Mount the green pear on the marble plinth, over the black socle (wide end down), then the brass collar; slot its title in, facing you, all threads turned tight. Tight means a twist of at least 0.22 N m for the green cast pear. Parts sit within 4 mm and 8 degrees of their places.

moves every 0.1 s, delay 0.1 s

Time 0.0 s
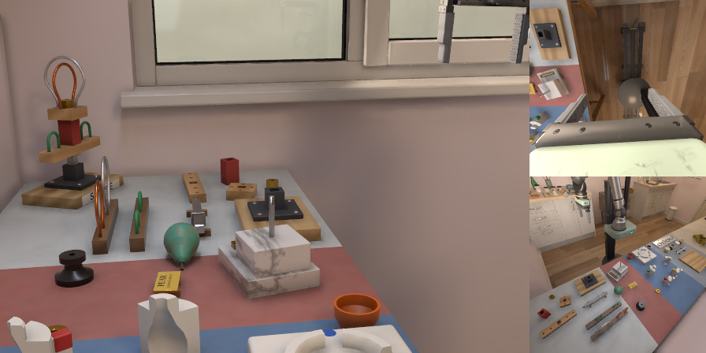C515 R587519491496600503598503519110e642443419

hold
B500496500
B500487500
B500474500
B500461500
B500451501
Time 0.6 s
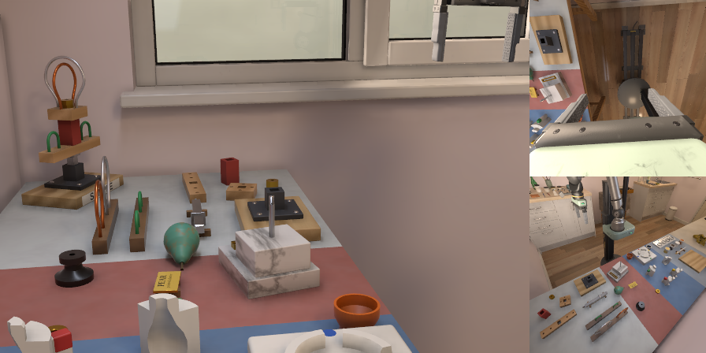C515 R585519501496600503598503519110e640443429

B499444501
B499440500
B500438500
B500440501
B500445501
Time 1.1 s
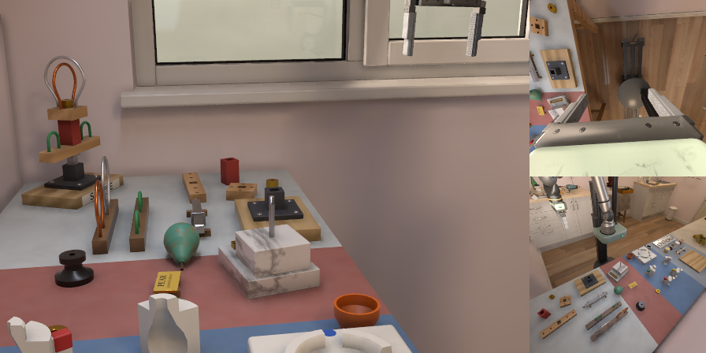C515 R580519534496600502598503519110e636443462

B500453500
B499463500
B499475500
B500488500
hold
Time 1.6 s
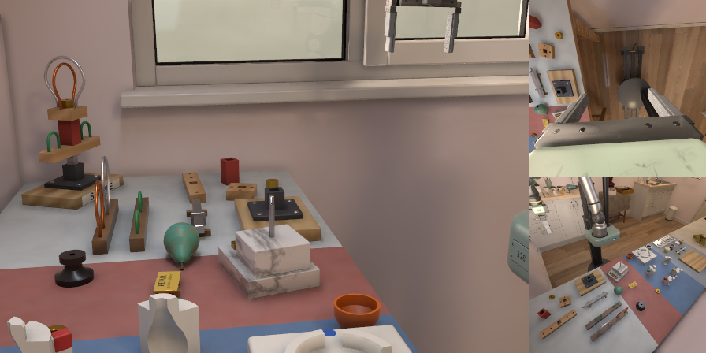C515 R577519552496600502598503519110e633443480

hold
hold
hold
R498501499500500500460
R487504491501498501460
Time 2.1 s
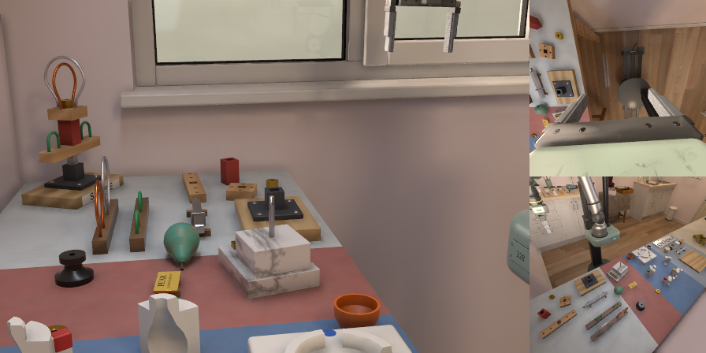C515 R577519551496600503598503519110e633443479

R475509483502496503460
R464513475504494504482
R457515471505493505500
R454516468505493505500e495499498
R454516469504494505500
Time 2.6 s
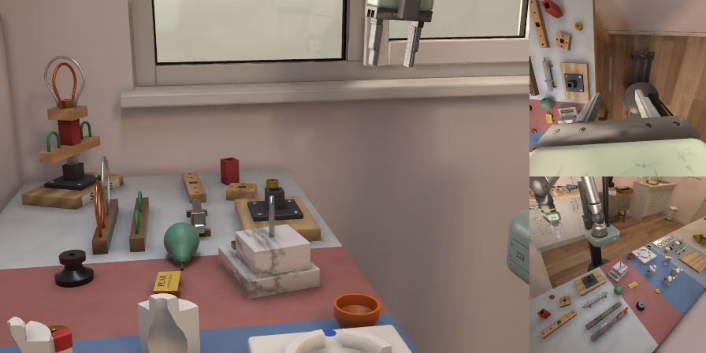C515 R557527537489599509595508531062e627441474

R456516470504494505500
R456515470505493505500
R459514473505494505500
R461514475504494504500
R462514475504494503500
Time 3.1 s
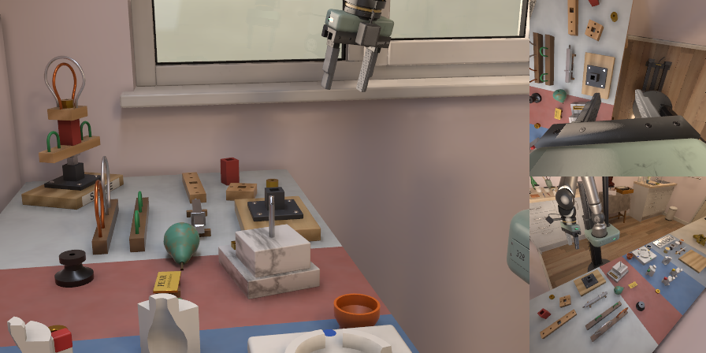C515 R534535522479597515590513543062e620441475

R463513475505495504500
R461513474505494504500
R461514473505494504500
R461514474505494504500
R460514472505494503500
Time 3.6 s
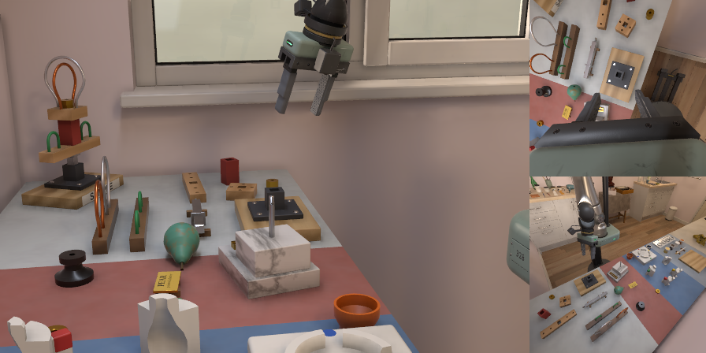C515 R513543507471593522583514553062e608444483

R459515472505494503500
R458516472506494504500
R456515471506494504500
R455516470506494504500
R455517470506494504500
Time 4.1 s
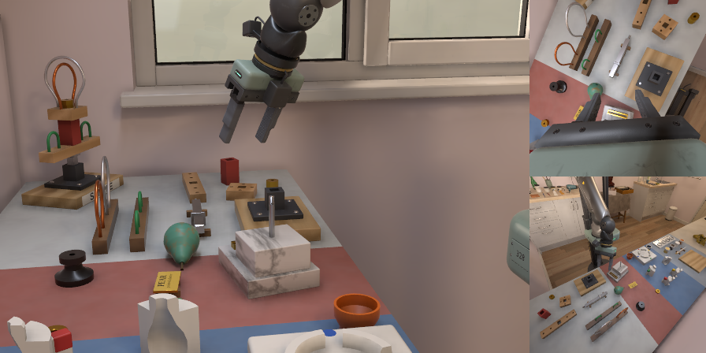C515 R489551492462588528576513564062e587451487

R455517469507494504500
R455517470507494503500
R455517470507494503500
R454518470507494504500e457528488
R454518470507494504500e458531486
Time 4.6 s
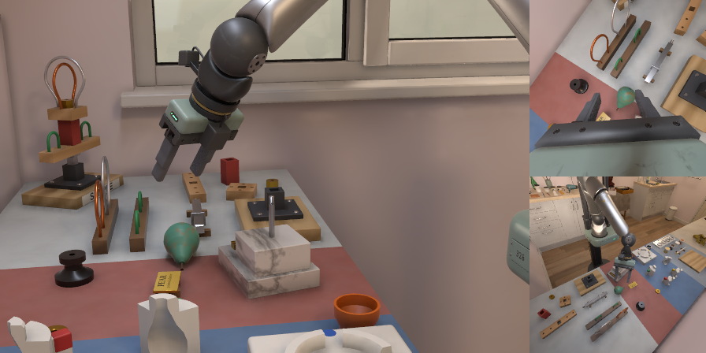C515 R464561474453582534568508573062e562464482

R454519471507495503500e460533483
R455519472507495503500e462535480
R458520475507495503500e466535479
R462519480506496502500e471534480
R471516487504497502500e479528485
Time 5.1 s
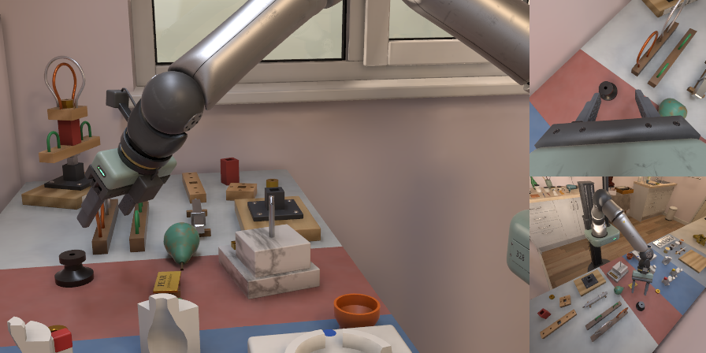C515 R440572460447575539561501580062e542484471

R481513493503498502500e487520491
R491507498
hold
hold
R500500501
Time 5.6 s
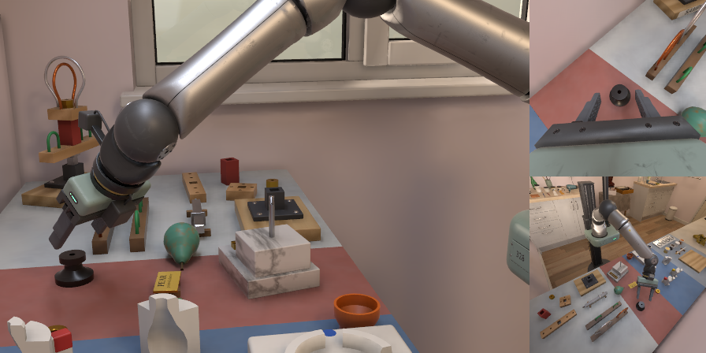C515 R435576458445573540559500581062e539489468

hold
hold
R497507503
R494515506500500499500
R493520508
R492520507
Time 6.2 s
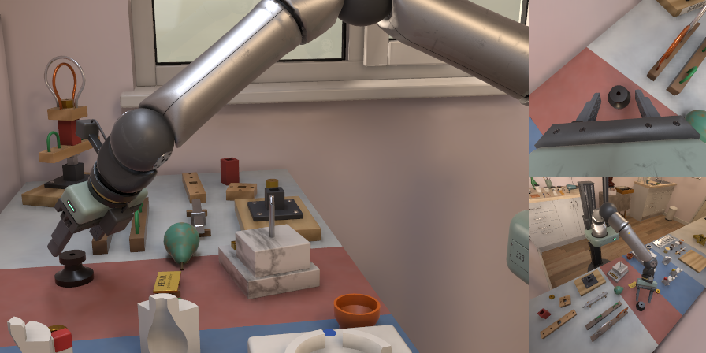C515 R433582460445573540559500581062e536493469

R492518506
R494515505
R497508503
hold
hold
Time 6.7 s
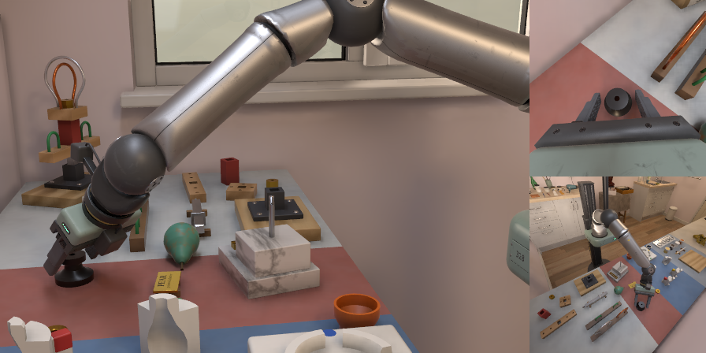C515 R430588462445573540559500581062e534499468

hold
hold
R500500500500499500460
R500500500500499500460
R500500500500500500460
R500500500500500500463
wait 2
R503492500
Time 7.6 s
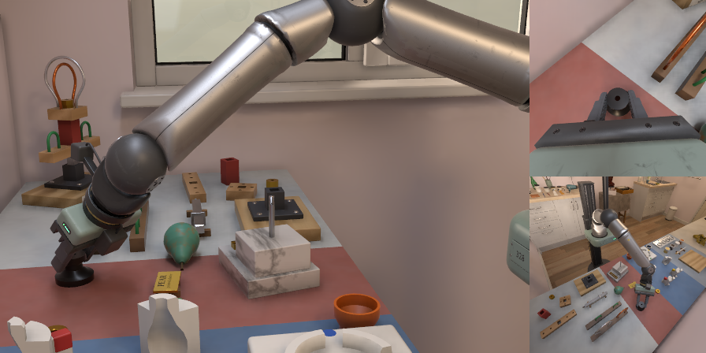C515 R430588462445573540558500581036e534498469

R510480500
R521470499e516469508
R533466499e523460509
R542466499e529455506
R547469498e533455504
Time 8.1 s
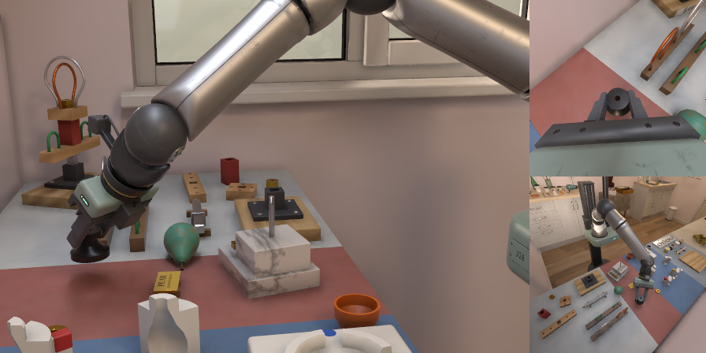C515 R442575462444573540558500581036e545480472

R549472498e535458502
R550474498e537461500
R551476498e539463498
R552478498
R552479498
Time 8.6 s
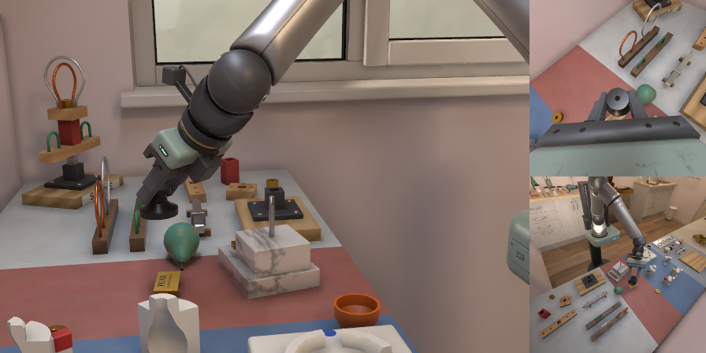C515 R469560461444573540558500581036e566458471

R552481498
R550485498
R545489498500500499500
R538494498
R531499499
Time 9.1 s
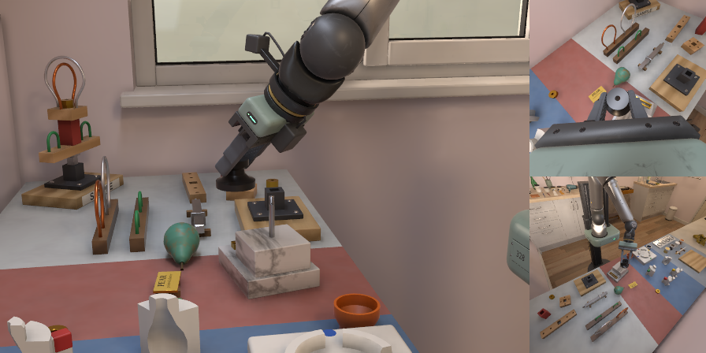C515 R496551460445573540558500582036e589445464

R521503500
R512506499
R505506499
hold
hold
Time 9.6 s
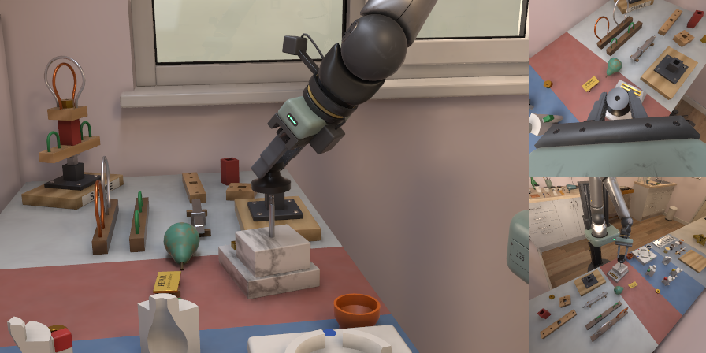C515 R504553460445573540558499581036e592444463

hold
hold
hold
R501500500
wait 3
R500504500
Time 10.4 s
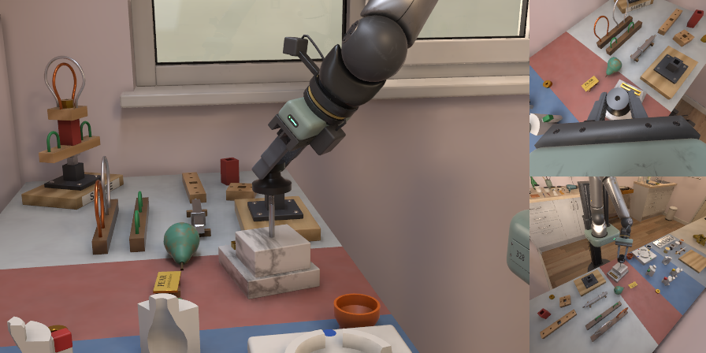C515 R504553460445573540558500581036e592444463

R500508501
R500510501
R500511500e489505507
R500516499e484507509
R500521500
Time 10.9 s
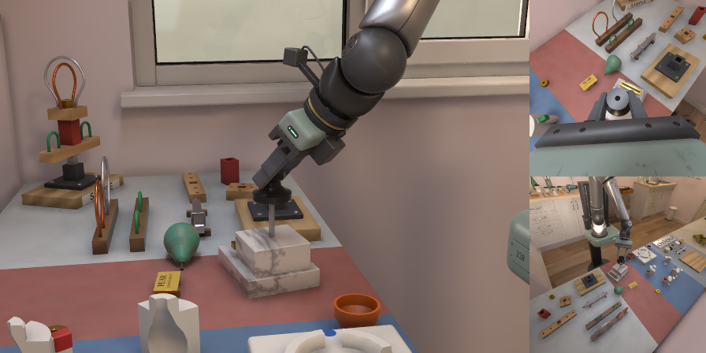C515 R504558460445573540558500581036e586446465

R500524500
R500524500
R500520500
R500515500
R500509500
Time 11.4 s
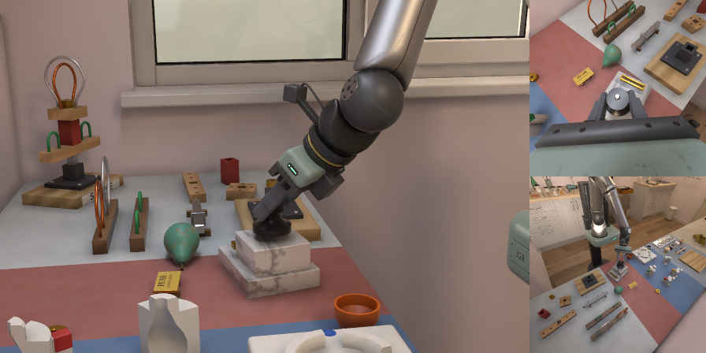C515 R504570460445573540558499581036e575452468

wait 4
R500500500500500500500
hold
hold
hold
R500500500500500500517
R500501499
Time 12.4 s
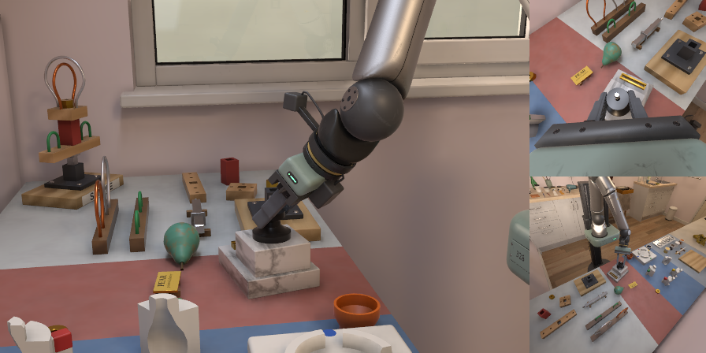C515 R504571460445573540558500581044e574453468

hold
hold
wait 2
R501494499499500500500
R501481496498501501500
R497469491493504503500
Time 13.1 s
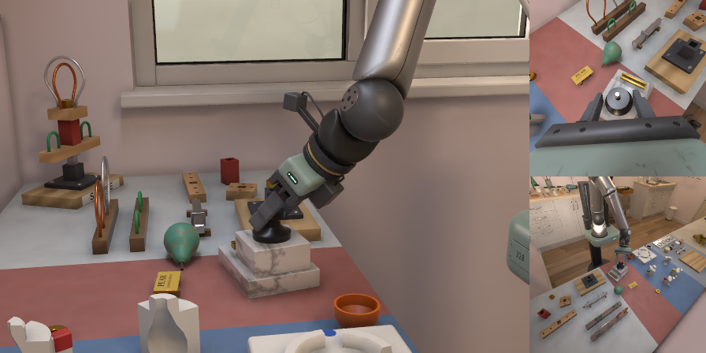C515 R504569459445574539558501581053e578450467

R486463484482510507500
R475467479472516510500
R466480475466521510500
R460494474462523509500
R458505475461524507500e472515519
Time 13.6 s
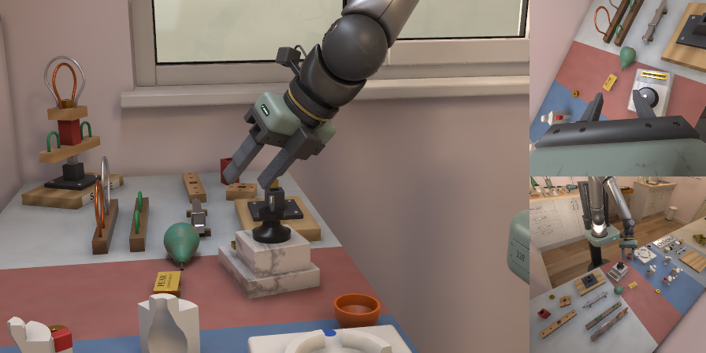C515 R492554448442579520574542552053e584447467

R458510475461524504500
R457515476462523501500
R458518476463523499500
R458522477463523496500
R458524477464522494500
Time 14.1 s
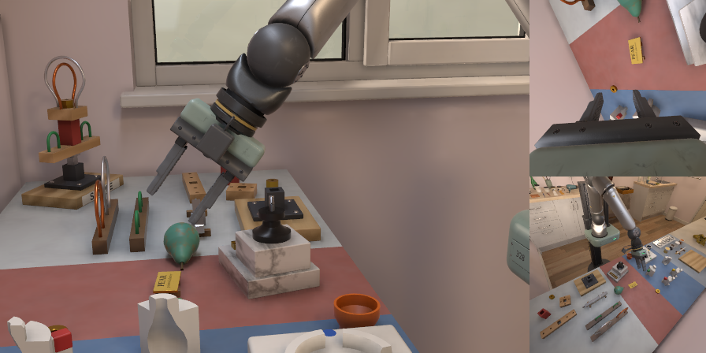C515 R469561435441580488580555475053e564462478

R459526478466521492500
R461528478468519490500
R465528481472516490500e465559526
R471527484478512492500e472553518
R480523487486508494500e480540507
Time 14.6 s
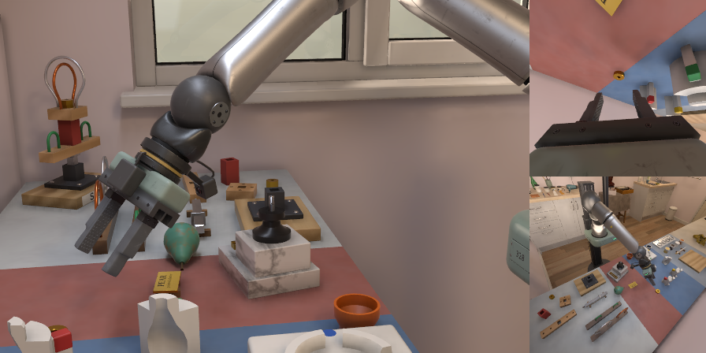C515 R447575423445575462567511426053e544490490

R488517491493504496500
R495509496497502499500
hold
hold
hold
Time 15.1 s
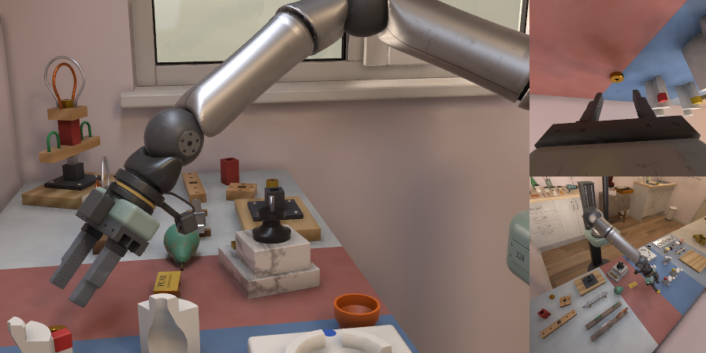C515 R443581420446573458562500422053e541496490

hold
R497508497500499499500
R493516495
R491520494
R491519493
R492518494
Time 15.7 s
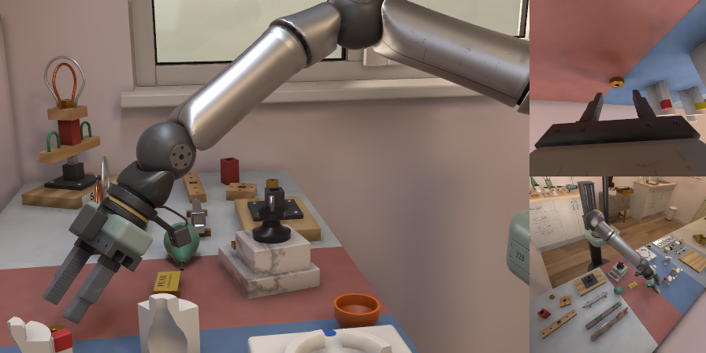C515 R440587418447573457563500422053e537504487

R493515495
R496508498
R499503499
hold
hold
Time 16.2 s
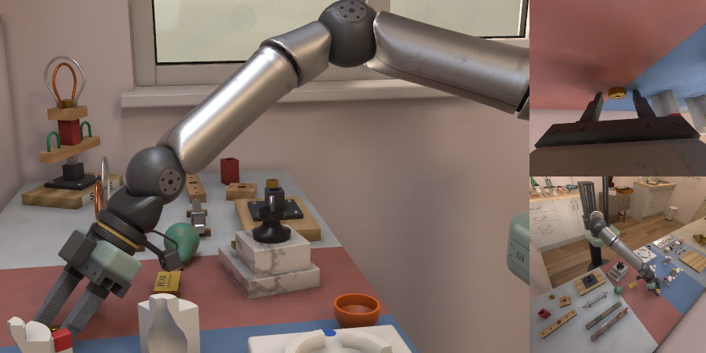C515 R437593416447573457563500422053e535507485

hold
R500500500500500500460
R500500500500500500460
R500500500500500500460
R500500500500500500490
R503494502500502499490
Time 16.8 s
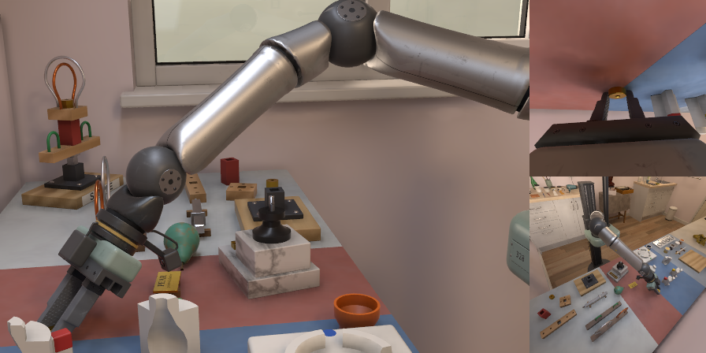C515 R437593416447573457563500422030e535507485

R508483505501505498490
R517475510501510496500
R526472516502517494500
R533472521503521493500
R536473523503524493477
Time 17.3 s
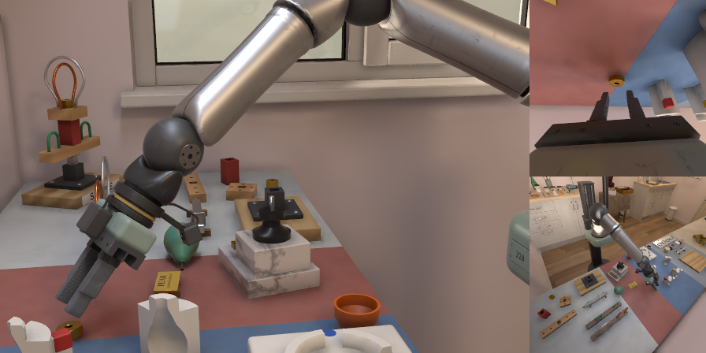C515 R446582422445578470546498411020e545480473

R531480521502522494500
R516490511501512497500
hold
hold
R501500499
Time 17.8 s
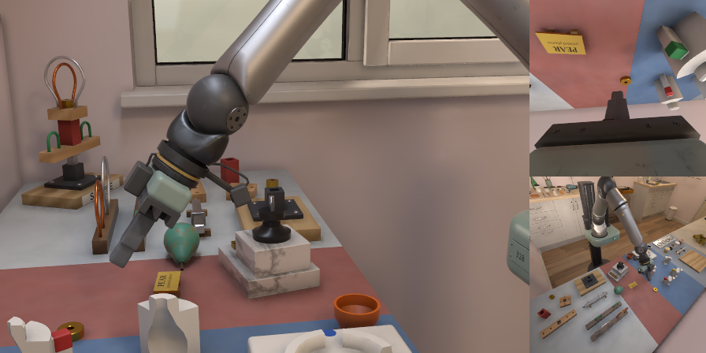C515 R456575429444582485523497403000e553468463

hold
hold
R498498498500495501540
R495496497499490502540
R490498495499483503540
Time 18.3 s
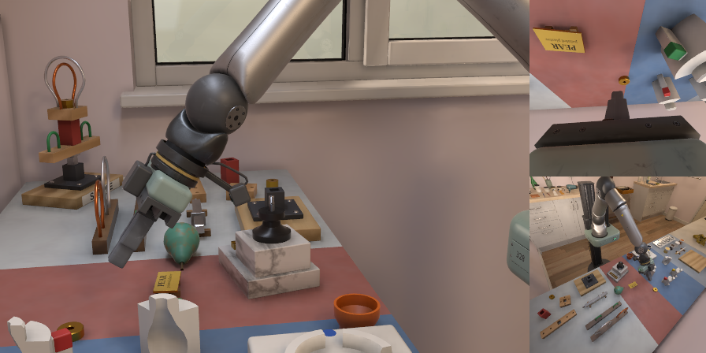C515 R455574428445581480530498405027e553470468

R487502491498478505527
R485507491498479506500
R485510490498481507500
R487513491498487505500
R491514495499494502500
